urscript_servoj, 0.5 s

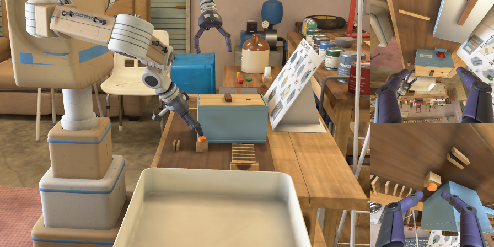R joints 88 33 -114 118 -42 -39 40, 422 -139 85, 49 28 -83, -49 87 0, 37, tips 0 -27 146, 0 26 146. L joints 117 48 -114 94 -51 31 -17, 467 230 265, 15 -52 -84, 96 27 0, 102, tips 0 60 146, 0 -59 147. Torso joints 528. Base. Camera 498 -1470 608, -8 93 -35, 100 8 0
servoj([1.5359, 0.5761, -1.9970, 2.0509, -0.7259, -0.6870, 0.7063]) # right
rq_move(181) # right
set_thumb([0.000, -0.027, 0.146]) # right
set_index([0.000, 0.026, 0.146]) # right
servoj([2.0415, 0.8302, -1.9956, 1.6361, -0.8962, 0.5347, -0.3042]) # left
rq_move(49) # left
set_thumb([0.000, 0.060, 0.146]) # left
set_index([0.000, -0.059, 0.147]) # left
set_torso([0.528])
set_base([0.000, 0.000, 0.0000])

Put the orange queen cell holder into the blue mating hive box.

servoj([1.4540, 0.5238, -2.0042, 1.8993, -0.6234, -0.6644, 0.5890]) # right
set_thumb([0.000, -0.026, 0.145]) # right
set_index([0.000, 0.026, 0.147]) # right
servoj([2.0418, 0.8310, -1.9954, 1.6374, -0.8963, 0.5343, -0.3039]) # left
rq_move(47) # left
set_base([0.000, 0.000, -0.0004])
